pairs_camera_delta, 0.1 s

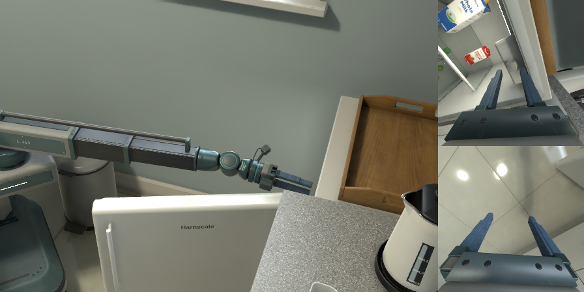R -513 596 1341, -3 77 64, 89 -27 37, 80. L 257 123 1606, 94 29 -17, 1 -53 -85, 39. Camera 1888, 3 -77 -64

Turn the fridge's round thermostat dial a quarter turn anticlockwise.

R: position x=+0 y=+0 z=+0 rotation rx=+0.0 ry=+0.0 rz=-0.1 | L: position x=+1 y=-1 z=+0
